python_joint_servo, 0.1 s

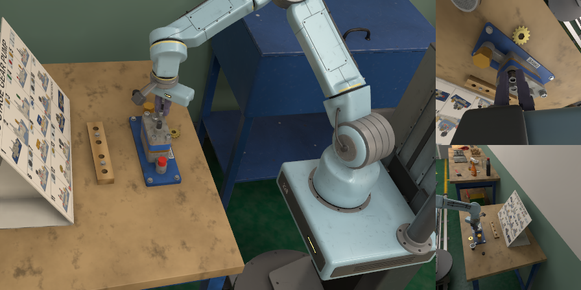R joints -109 -52 -116 104 -74 72 124, 488 -261 101, -1 0 -100, -77 64 1, 12. Torso joints 525. Camera 821 788 1071, -32 -65 -69, -94 28 17
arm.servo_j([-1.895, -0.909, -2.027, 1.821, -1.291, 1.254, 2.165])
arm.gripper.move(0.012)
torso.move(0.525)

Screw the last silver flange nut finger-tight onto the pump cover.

arm.servo_j([-1.936, -0.843, -2.126, 1.829, -1.175, 1.164, 2.578])
arm.gripper.move(0.000)
